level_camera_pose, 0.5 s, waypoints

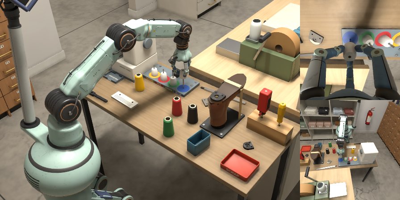R 92 1099 1555, 1 100 -2, -30 2 95, 29, tips 0 -23 146, 20 11 146, -19 11 146. Base. Camera 2025, -5 63 77, 100 7 0
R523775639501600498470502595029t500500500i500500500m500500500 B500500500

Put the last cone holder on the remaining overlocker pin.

R523786639501600497470503595014t500514494i483490491m518491491
